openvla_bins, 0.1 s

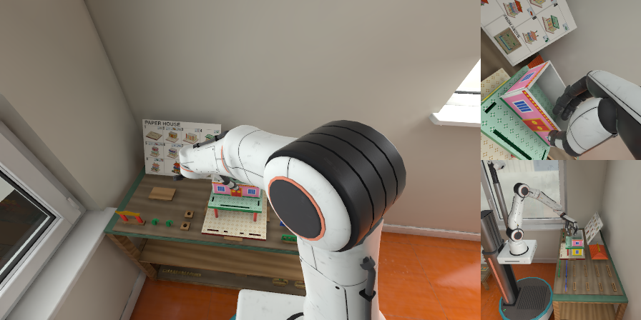R -17 84 816, 43 66 61, 8 -71 70, 31, tips 21 40 177, 34 92 178, 9 93 178, -14 57 90, -30 55 83. Base. Camera 1615, 0 -72 -70

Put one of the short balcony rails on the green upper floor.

140 122 122 125 121 129 59 128 128 128 128 128 128 128 128 128 128 128 129 128 128 128 128 128 128
